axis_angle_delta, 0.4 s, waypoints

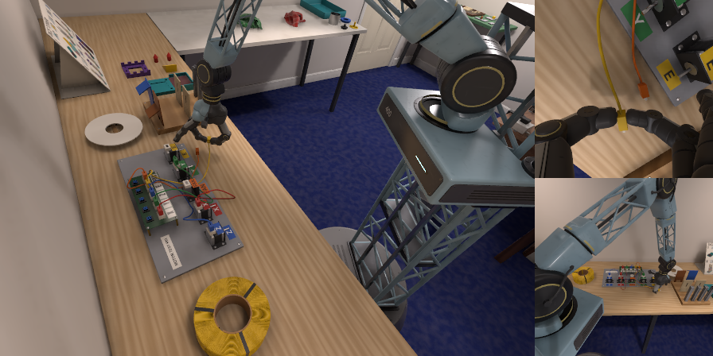R 676 -269 45, 9 3 -100, 97 -21 8, 8, tips 0 -20 157, 30 108 169, 0 12 160, -30 100 174. Base. Camera 601 589 762, -14 -68 -72, -99 7 12

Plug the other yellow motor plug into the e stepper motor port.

position: 4.2 3.6 8.9; rotation: 0.60 -0.01 0.80 23.7; gripper: 0.0; thumb: 0.0 0.3 -0.2; index: 0.0 -0.9 0.6; middle: 0.0 -0.6 -0.3; ring: 0.0 -0.3 0.1
base: 0.0 0.0 0.0
